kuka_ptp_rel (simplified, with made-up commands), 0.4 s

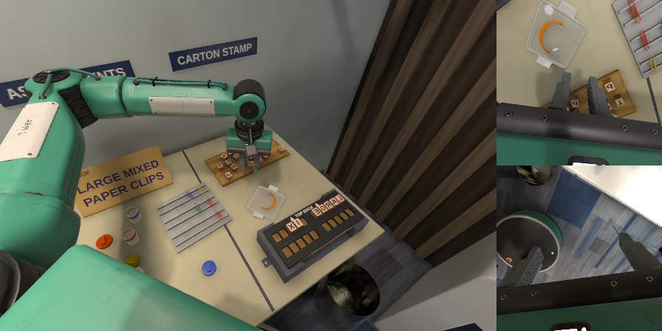R joints 30 124 -21 117 122 -88 11, 346 -531 307, 0 0 -100, 0 -100 0, 110. L joints 93 45 -94 113 92 -87 -98, 525 182 112, 0 -1 -100, -24 97 -1, 24. Torso joints 462. Base. Head 22 45. Camera 129 29 555, 65 26 -71, 37 -93 0

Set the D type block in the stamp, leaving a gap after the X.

R: PTP_REL {A1 -0.07, A2 0.02, A3 0.16, A4 -0.12, A5 0.08, A6 -0.12, A7 -0.03}
L: PTP_REL {A1 -2.69, A2 4.76, A3 -2.15, A4 -11.59, A5 -2.21, A6 3.10, A7 14.98}
SET_torso({t1 -1.1})
